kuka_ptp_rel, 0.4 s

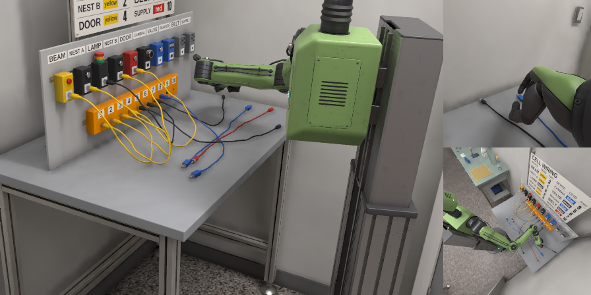R joints 3 61 80 -109 147, 317 -717 94, 10 -67 -73, -89 -39 23, 12, tips 18 28 106, 17 66 107, 6 44 74, -10 40 66. Torso joints 693. Base. Camera 200 1167 676, 6 -92 -40, -99 -9 6

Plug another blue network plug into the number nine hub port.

PTP_REL {A1 -0.14, A2 0.08, A3 0.04, A4 -0.02, A5 0.07}
GRIP(12.0)
SET_torso({t1 -40.1})
